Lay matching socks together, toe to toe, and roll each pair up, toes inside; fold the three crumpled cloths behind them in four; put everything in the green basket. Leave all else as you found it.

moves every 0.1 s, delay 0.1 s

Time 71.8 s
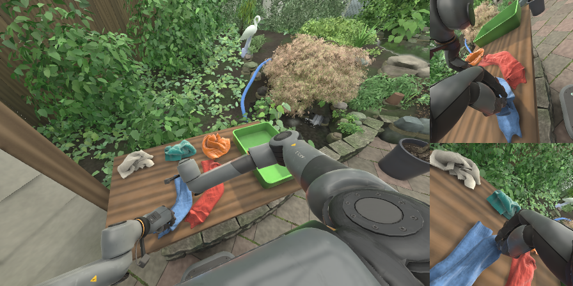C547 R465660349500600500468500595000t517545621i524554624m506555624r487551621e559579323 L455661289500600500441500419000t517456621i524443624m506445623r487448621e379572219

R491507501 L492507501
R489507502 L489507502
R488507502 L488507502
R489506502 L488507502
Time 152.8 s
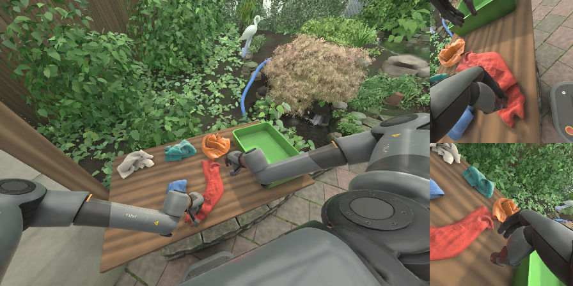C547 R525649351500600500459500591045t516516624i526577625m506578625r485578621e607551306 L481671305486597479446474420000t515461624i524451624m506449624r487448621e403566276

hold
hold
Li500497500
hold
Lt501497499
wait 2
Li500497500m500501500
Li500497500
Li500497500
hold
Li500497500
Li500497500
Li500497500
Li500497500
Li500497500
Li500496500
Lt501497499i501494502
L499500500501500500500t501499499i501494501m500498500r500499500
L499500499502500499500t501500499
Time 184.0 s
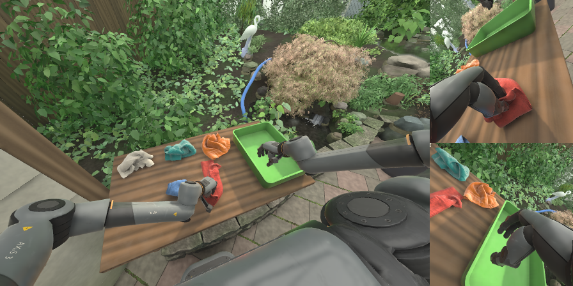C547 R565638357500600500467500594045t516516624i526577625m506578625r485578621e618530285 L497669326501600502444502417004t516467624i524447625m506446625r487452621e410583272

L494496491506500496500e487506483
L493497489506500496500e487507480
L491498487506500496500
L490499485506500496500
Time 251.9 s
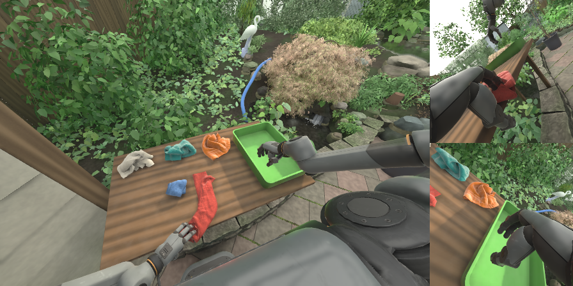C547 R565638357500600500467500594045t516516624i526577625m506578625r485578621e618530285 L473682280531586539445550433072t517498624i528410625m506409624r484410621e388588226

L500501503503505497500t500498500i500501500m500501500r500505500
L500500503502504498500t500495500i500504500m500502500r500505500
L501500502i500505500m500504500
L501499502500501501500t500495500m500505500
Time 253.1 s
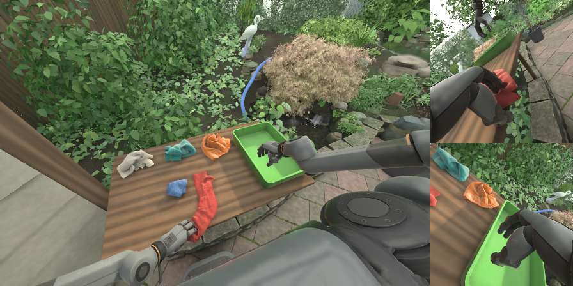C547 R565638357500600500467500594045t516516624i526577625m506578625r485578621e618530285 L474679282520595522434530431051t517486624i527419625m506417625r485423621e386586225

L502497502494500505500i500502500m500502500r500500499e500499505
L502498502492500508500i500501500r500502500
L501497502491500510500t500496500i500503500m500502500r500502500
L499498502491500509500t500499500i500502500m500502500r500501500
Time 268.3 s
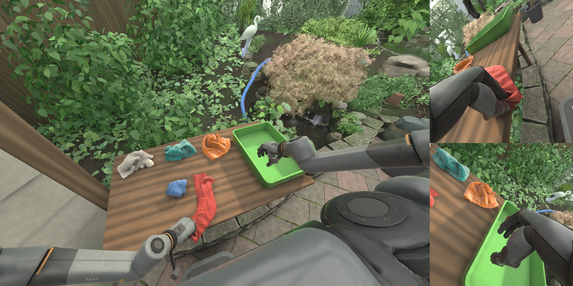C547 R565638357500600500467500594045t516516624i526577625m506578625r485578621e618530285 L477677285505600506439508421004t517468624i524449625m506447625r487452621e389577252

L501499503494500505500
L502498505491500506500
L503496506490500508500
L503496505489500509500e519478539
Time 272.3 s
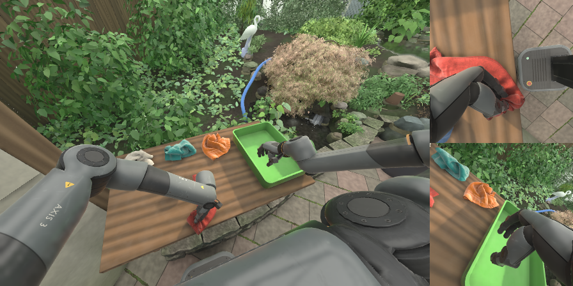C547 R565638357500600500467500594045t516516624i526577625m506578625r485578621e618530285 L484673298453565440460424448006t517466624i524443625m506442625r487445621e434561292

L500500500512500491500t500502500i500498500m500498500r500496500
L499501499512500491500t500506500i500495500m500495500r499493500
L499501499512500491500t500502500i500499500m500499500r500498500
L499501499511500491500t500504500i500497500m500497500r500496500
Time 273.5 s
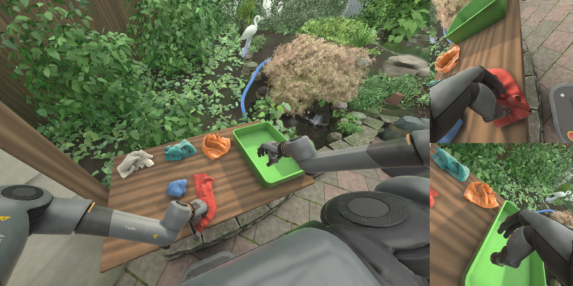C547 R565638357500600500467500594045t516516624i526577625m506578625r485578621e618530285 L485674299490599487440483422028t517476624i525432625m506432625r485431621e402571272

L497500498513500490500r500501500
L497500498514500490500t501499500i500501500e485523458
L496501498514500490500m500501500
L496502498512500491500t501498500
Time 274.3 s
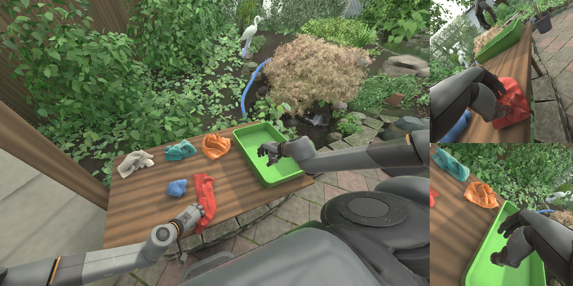C547 R565638357500600500467500594045t516516624i526577625m506578625r485578621e618530285 L485673298515597518441523423025t517474623i525432625m506432625r486432621e391588243

L500503503
Lm500501500
L499503502501501500500t500498500i500502500r500505500
L498503500502502499500t501491498i500506499m500504499r501506500
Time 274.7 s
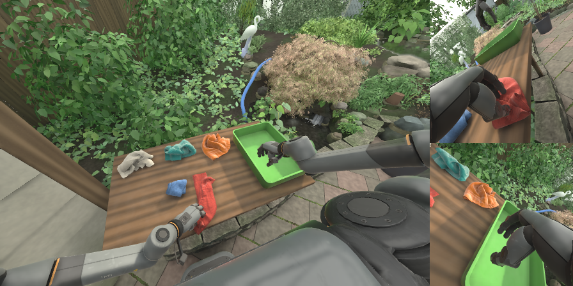C547 R565638357500600500467500594045t516516624i526577625m506578625r485578621e618530285 L484673298515597519441524423025t517473623i525432625m506432625r486432621e391588242

L497503499502502498500t501485496i499509498m500505498r501506500
L496503498502503498500t501484496i499509498m500506498r500504500
L496502498503503498500i499507498r500503500
L496501497503503498500m500504499r500503500
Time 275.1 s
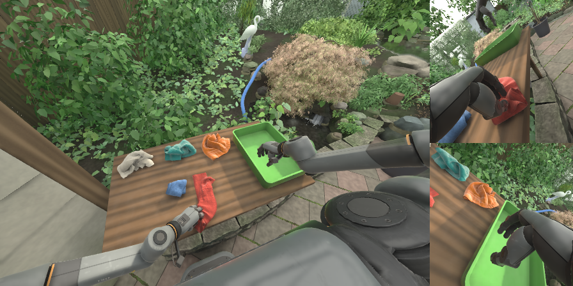C547 R565638357500600500467500594045t516516624i526577625m506578625r485578621e618530285 L483674296517596520438527426005t518460620i525440623m506437623r486438621e390589238

L497501497502503499500t500496499i500504499m500504499r500503500
L497501497501502499500r500503500
L499500499500501500500i500504499m500503500r500503500
L500500500497501502500t501496499i500504499m500503500
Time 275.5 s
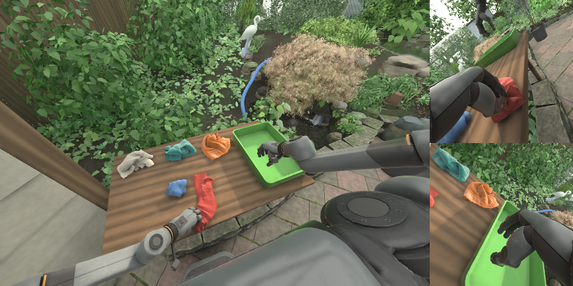C547 R565638357500600500467500594045t516516624i526577625m506578625r485578621e618530285 L482674295520595523436531430000t518455619i524443622m506441622r486441621e390590232

L502500502494501505500r500502500
L503501503490500509500i500505499m500502500r500502500
L503501503488500511500t501495499m500502500r500502500
L501502502487500513500i500506499m500502500r500502500
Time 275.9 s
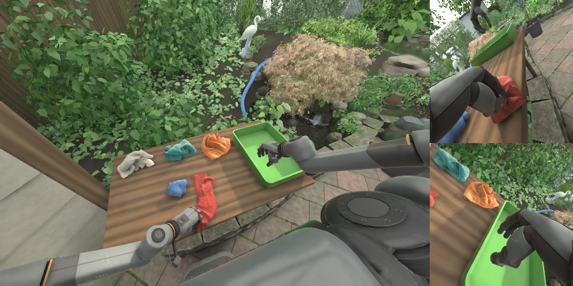C547 R565638357501600500467500594045t516516624i526577625m506578625r485578621e618530285 L483674295514598514433520428000t518454619i524444623m506444623r487444621e390584245

L501502501486500513500t501494498i499506498m500502500r500502500
L501502501486500512500i499507498m500503500r500502500e524470552
L501501501487499512500t501497499i500506498m500502500r500502500
L501501501488499511500t500499500i500504499m500501500r500502500
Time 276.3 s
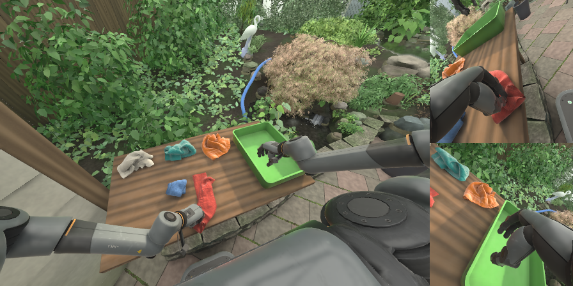C547 R565638357500600500467500594045t516516624i526577625m506578625r485578621e618530285 L483675295496600495432493427000t517454620i524444623m506445623r487446621e397572267

L501501500489500510500t500501500i500503499m500499500r500501500
L501500500490500509500t500504502i500501500m500498501r500498500
L501499500491499508500t500511503i501494501m500493502r499492500
L500499499492499507500i500495501m500494502r499494500
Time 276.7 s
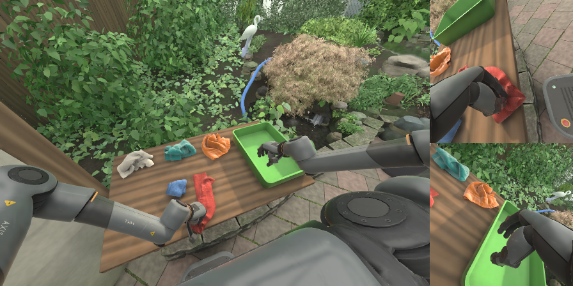C547 R565638357500600500467500594045t516516624i526577625m506578625r485578621e618530285 L482675295480596479435471430000t517456621i524445624m506446623r487447621e408561282

L499499499494500505500t500515502i501490501m500489502r499489500
L499500498497500503500t499508501i501494501m500493502r499493500e512491508
L498500497t500506500i501492500m500490501r499492500
L498500497502500498500t500501500r500498500
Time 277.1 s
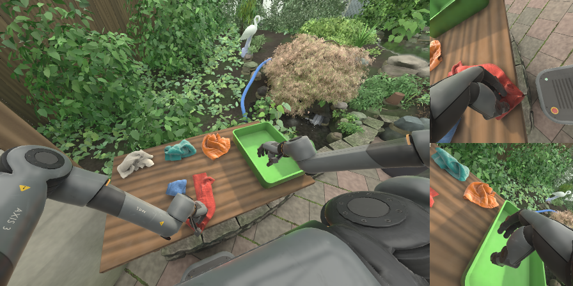C547 R565638357500600500467500594045t516516624i526577625m506578625r485578621e618530285 L482674295473592471438460432016t517470624i525437625m506439624r486437621e416555287

L497501497504500496500t500504500i501491500m500488501r500496500
L497501497505500494500t500501500i501494500m500491501r500499500
L496501496506500494500t500506500i501490500m500486501r500495500
L496502496507500493500t500503500i500495500m500490502r500499500
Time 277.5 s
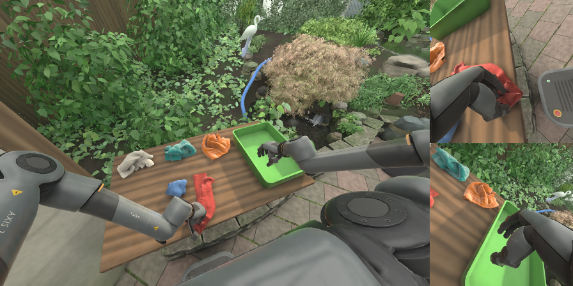C547 R565638357500600500467500594045t516516624i526577625m506578625r485578621e618530285 L481674294477594476436466431026t517473624i526430624m506432623r486432621e411558284

L497502497507500493500t500507500i501492500m500487502r499494500
L497502497507500493500
L498503498508500492500r500495500
L498503498508500492500r500499500
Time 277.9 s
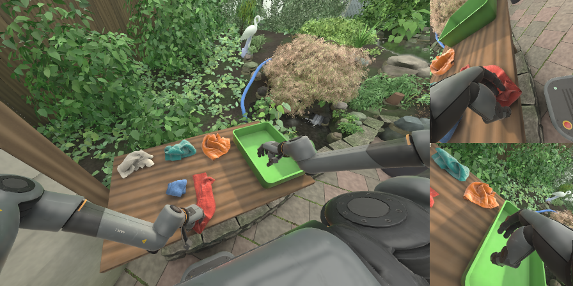C547 R565638357500600500467500594045t516516624i526577625m506578625r485578621e618530285 L480674293486598486433480428040t517478623i526422624m506422624r485427621e401564275

L498503498509500492500i500501501m500500501
L498503498509500492500i500504501m500502501r500501500
L498503498509499491500i500505500m500504500
L497504499509499491500i500505500m500505500
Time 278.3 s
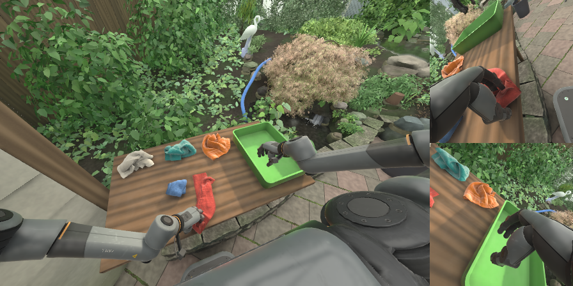C547 R565638357500600500467500594045t516516624i526577625m506578625r485578621e618530285 L480675292498600498432497427043t517480623i526422625m506419626r485426621e393573262

L497504498508500493500m500505499
L497503498507500494500m500505499e495515472
L498503499505500496500m500505499
Lm500504499
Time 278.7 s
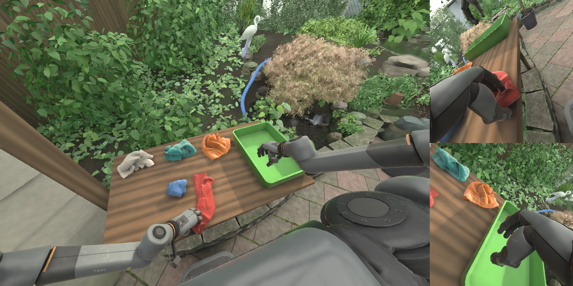C547 R565638357500600500467500594045t516516624i526577625m506578625r485578621e618530285 L480676292509599510433513427039t517480623i526427625m506423625r485426621e389581248

L499501500m500504500
Li500499500m500503500
hold
Li500501500r500504500
L500501500501500499500t500495499i500504499r501507500
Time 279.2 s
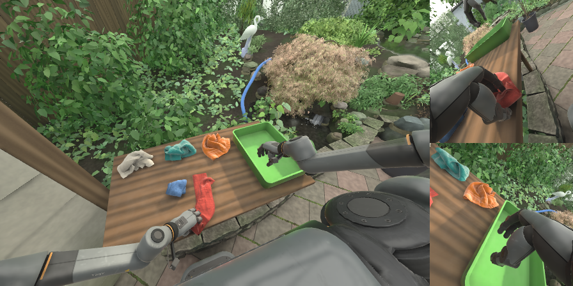C547 R565638357500600500467500594045t516516624i526577625m506578625r485578621e618530285 L479676292510599511433515428037t517480623i526427625m506427625r485426621e389582245

L501501501502500497500t501489498i499507499m500503499
L501501502503500497500t501484497i499509498m500505499
L501500502503500497500i499508499r500503500
L501500501503500498500t501490498i499507499m500505499r500503500
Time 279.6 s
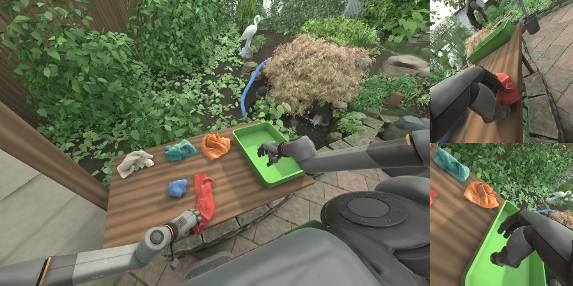C547 R565638357500600500467500594045t516516624i526577625m506578625r485578621e618530285 L480677293513598514433519428024t517471622i525433624m506430624r486433621e389584242

L502500502501500499500i500505499m500505499r500504500
L503499503498500502500t501494499i500505499r500504500
L504498503494500505500t500494499m500505499
L504498503491500508500i500504499r500503500
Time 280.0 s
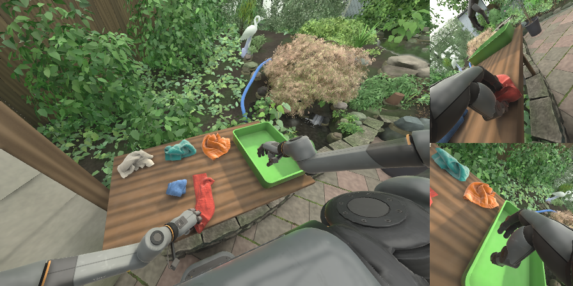C547 R565638357500600500467500594045t516516624i526577625m506578625r485578621e618530285 L481676294514598515433520428013t518465621i525438623m506434624r486437621e389585242

L503498504489500510500t501494498i500505499m500504499
L503498503487500512500t501493498m500504499r500503500
L502498502487500512500
L502498502489500511500i500505499m500504500
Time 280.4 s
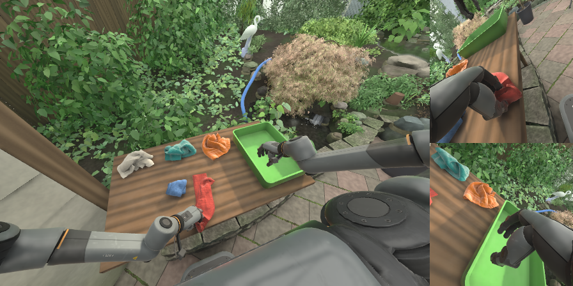C547 R565638357501600500467500594045t516516624i526577625m506578625r485578621e618530285 L482676294500600500432500427010t517464621i525440623m506436623r486439621e394575262

L502498501491499509500t501492498
L502498501492499507500r500501500e522480528
L501499501493500506500t501491498i500505499m500504499r500502500
L501499501494500505500t501490497i500506499m500505499
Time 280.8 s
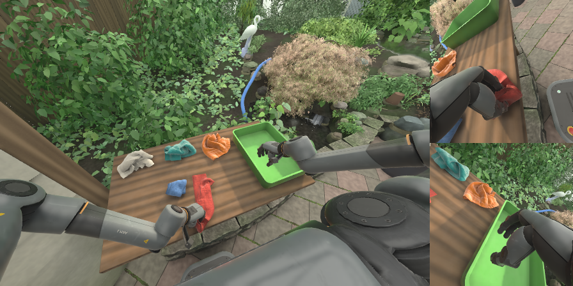C547 R565638357500600500467500594045t516516624i526577625m506578625r485578621e618530285 L482675295486598485434480428010t517465622i525441623m506437624r486440621e403565276

L501499501495500504500r500502500
L501498501497500503500t501489497m500505499r500502500
L501499500498500502500i500506498r500502500
Lr500502500
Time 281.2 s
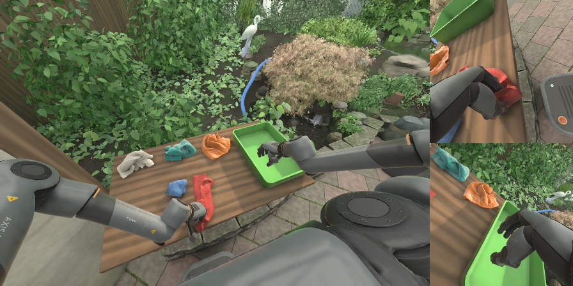C547 R565638357500600500467500594045t516516624i526577625m506578625r485578621e618530285 L482674295480596478435471430009t517465622i525441624m506438624r486442621e409560282

Lt501488496i499507498m500505498r500502499
Lr500502499
hold
hold
L501498501497499503500t502487496m500505499r500502500
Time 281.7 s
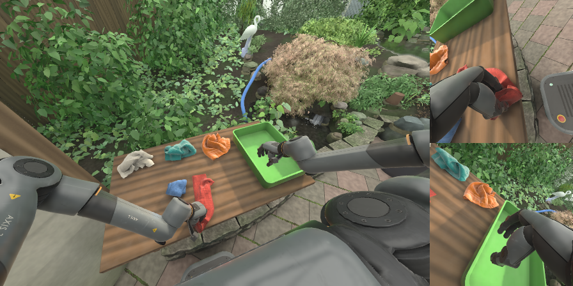C547 R565638357500600500467500594045t516516624i526577625m506578625r485578621e618530285 L482674295479595478435469430008t517465623i525442624m506439624r487444621e410559283

L502497503494499505500
L504495505492499507500
L505494505491498509500i499507498
L505494506490498510500
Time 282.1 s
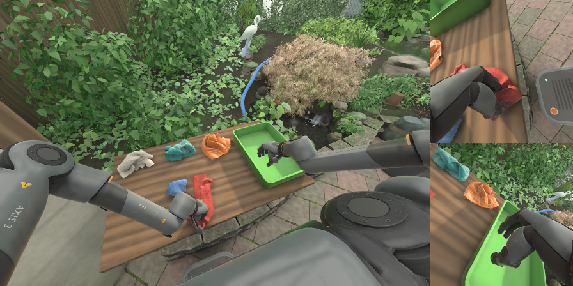C547 R565638357500600500467500594045t516516624i526577625m506578625r485578621e618530285 L483673296472591468440458432008t517465623i524442624m506440624r487445621e417554288

L505495506489498510500e539481514
L505496506489498509500t501486495m500505498r500502500e531493509
L505498506489498509500e519504504
L505499506489498509500e511514501
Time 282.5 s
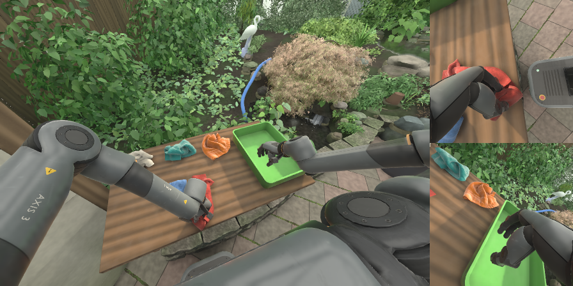C547 R565638357500600500467500594045t516516624i526577625m506578625r485578621e617530285 L484670298461580454449440439008t517466623i524443624m506440624r487445622e432546294

L505500506490498509500e510521500
L505502506490498508500e511525499
L505503507489498508500e514524498
L505503508490498508500e519521498
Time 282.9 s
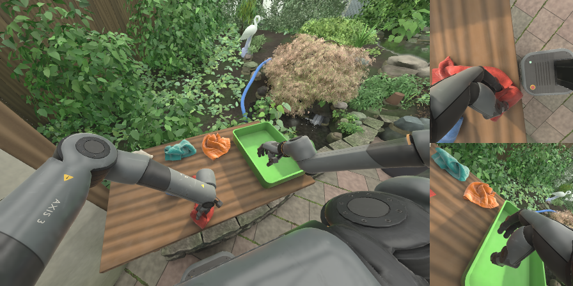C547 R565638357500600500467500594045t516516624i526577625m506578625r485578621e618530285 L486671301453566441459425448008t517466623i524443624m506440624r487446622e438555294

L505502507491498507500e523518499
L504502506492498506500i499507498e519515497
L503501504494499505500
L502501502497500503500
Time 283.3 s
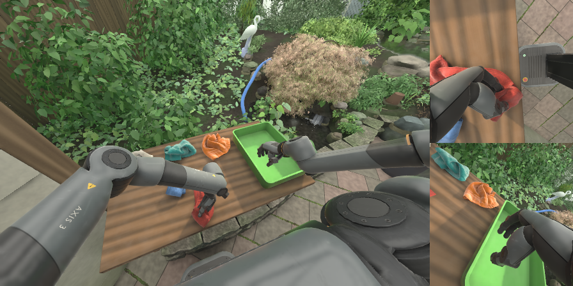C547 R565638357500600500467500594045t516516624i526577625m506578625r485578621e617530285 L488671303449552432469415458007t517466623i524443624m506440624r487446622e446563293

Lm500505499
hold
Lt502485495
hold
L500500500503500498500
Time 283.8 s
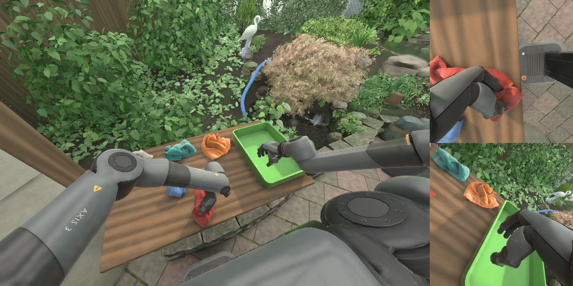C547 R565638357500600500467500594045t516516624i526577625m506578625r485578621e618530285 L489671304448550431470414460007t517466623i524444624m506441624r487446622e448565293

L500500501506500495500r500501499
L499500501510500493500t501488497i500505498m500504499r500500499e479489502
L499500501513499491500t501495499i500500499m500501499r500496500e471491500
L500500501514500489500t500503500i501494500m500496500r499491500e469493498
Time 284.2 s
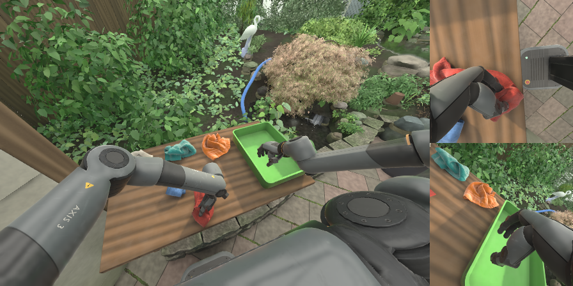C547 R565638357500600500467500594045t516516624i526577625m506578625r485578621e617530285 L489672304451559436465419452007t517466623i524443624m506441625r487446621e443562293

L500500500515500489500t500501501i500496501m500499500r499494500e466499494
L500500500515500489500t500507500i501491501m500494500r499490500
L500500500514500489500t500503500i500497500m500498500r500497500
L499501500513500490500t500507499i501495499m500493499r499494500
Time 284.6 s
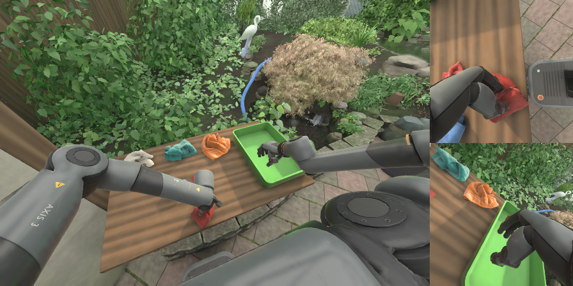C547 R565638357500600500466500594045t516516624i526577625m506578625r485578621e618530285 L490672305463579451453439437015t517469624i525437625m506437625r486438621e429560291

L499501499513500490500t500501500i500500499m500499500r500500499
L499501499513500490500t500503500i500497500m500497500r500497500
L499501499512500491500r500498500
L499501500512500491500
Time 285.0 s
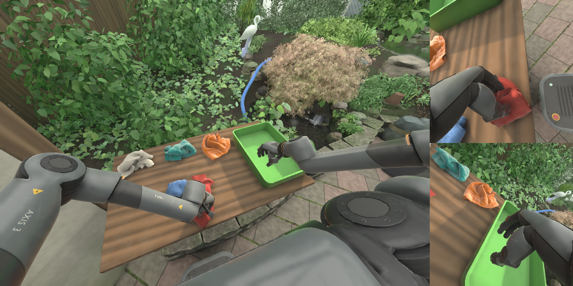C547 R565638357500600500466500594045t516516624i526577625m506578625r485578621e618530285 L490673305476592468445460427024t517474624i525434624m506433625r486434621e418563287

L499501500512500491500i500498500m500499500r500498500
L499501499512500491500
L499501498512500492500
L498500498512500492500
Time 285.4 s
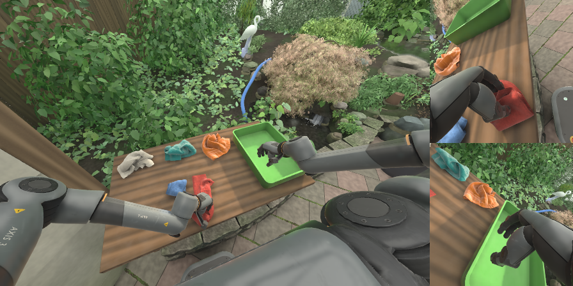C547 R565638357500600500467500594045t516516624i526577625m506578625r485578621e618530285 L490674306489598485441481421027t517475624i526431624m506431625r485431621e407571277

L498500498512500491500i500501500r500501500
L498500499512500491500
L497501498511500492500t500499500m500501500
L498501498510501493500
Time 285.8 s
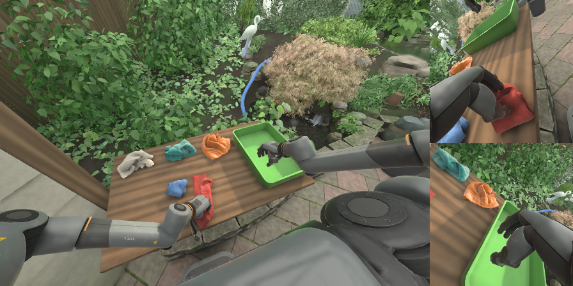C547 R565638357500600500467500594045t516516624i526577625m506578625r485578621e618530285 L490673305502600502441503420027t517475624i525432624m506431625r485431621e399581263

L498501499508501494500
L499500499505500496500e497508486
hold
L500501501
